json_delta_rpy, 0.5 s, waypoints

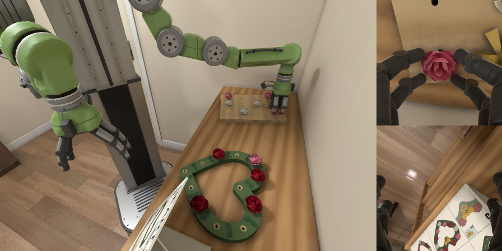R 387 -106 209, 0 0 -100, 31 95 0, 126, tips 18 -74 147, 18 74 147, -18 74 147, -18 -74 147. L 339 663 47, 0 -1 -100, -72 70 0, 34, tips 19 25 146, 18 -25 146, -18 -25 146, -18 24 146. Base. Camera 789 -28 512, -73 34 -58, 48 87 -8

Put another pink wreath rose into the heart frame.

{"right": {"position": {"x": 0.1, "y": -0.1, "z": -0.1}, "rotation": {"roll": 0.0, "pitch": 0.1, "yaw": 0.0}}, "left": {"position": {"x": 3.2, "y": -11.7, "z": 51.1}, "grip": 0.13, "thumb": {"thumb_x": 0.0, "thumb_y": -4.7, "thumb_z": -0.9}, "index": {"index_x": 0.0, "index_y": 6.4, "index_z": -0.7}, "middle": {"middle_x": 0.0, "middle_y": 6.4, "middle_z": -0.9}, "ring": {"ring_x": 0.0, "ring_y": -5.5, "ring_z": -0.8}}, "base": {"forward": -0.1, "left": 0.0, "turn_left": 0.0}}
